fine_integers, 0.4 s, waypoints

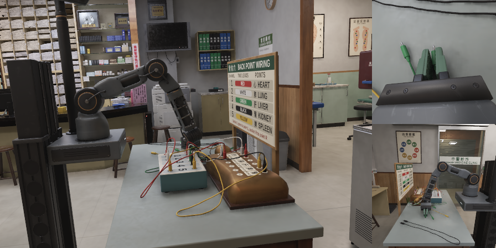R 501 171 22, 0 86 -51, 100 0 0, 10. Base. Camera 323 -1284 390, 11 98 -16, 99 -12 -6
50063,17075,2248,-15924,-15830,-9074,1035,0,0,0

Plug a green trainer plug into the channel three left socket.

46054,10862,11850,-14791,-20321,-11539,0,-1,-1,4
